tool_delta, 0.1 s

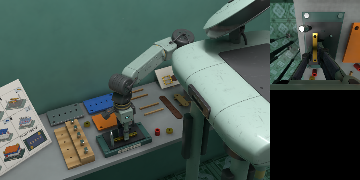R -86 936 1048, 0 100 0, -40 0 92, 13. Base. Camera 1774, -3 57 82, 100 5 0

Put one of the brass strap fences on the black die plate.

R500500505500500500494 B500500500
